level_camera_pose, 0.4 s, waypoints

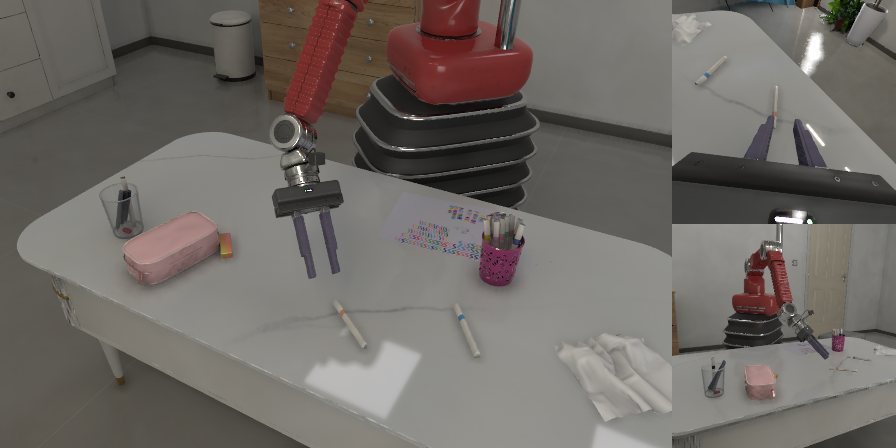R -29 688 833, 22 69 -69, -94 -4 -33, 36. Camera 765, 0 57 82, 100 1 0
R493672458522569431406496467036

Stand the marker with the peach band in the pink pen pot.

R500680452528574439409500458036
